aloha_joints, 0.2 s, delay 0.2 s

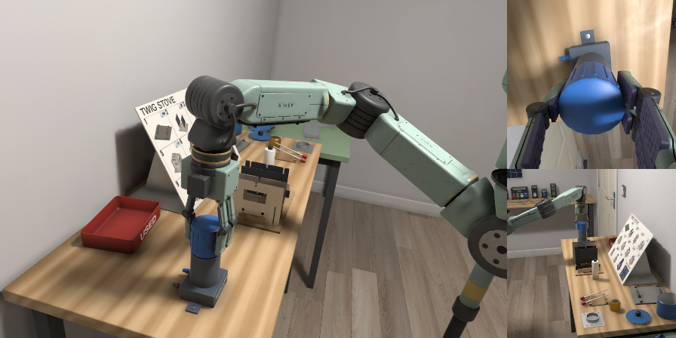R joints 54 113 -86 88 -67 94 154, 757 -61 131, 0 0 -100, -88 47 0, 57. Torso joints 592. Camera 752 477 514, -11 -90 -41, -99 8 10
[0.940, 1.979, -1.501, 1.539, -1.166, 1.647, 2.689, 0.47, 0.592]

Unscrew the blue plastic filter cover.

[0.936, 1.925, -1.445, 1.540, -1.220, 1.697, 2.091, 0.38, 0.592]
